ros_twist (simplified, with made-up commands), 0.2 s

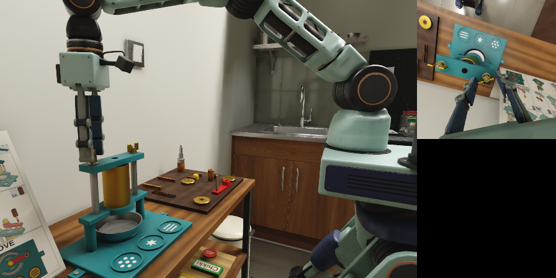R 521 385 231, 0 0 -100, -54 84 0, 49. Base. Camera 78 727 339, 45 -88 -17, -89 -46 1

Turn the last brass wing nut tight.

twist: {linear: {x: 0.002, y: 0.001, z: -0.001}, angular: {x: 0.00, y: -0.01, z: 0.07}}
gripper: {position: 0.049}
cmd_vel: {linear: {x: 0.000, y: 0.000}, angular: {z: 0.00}}
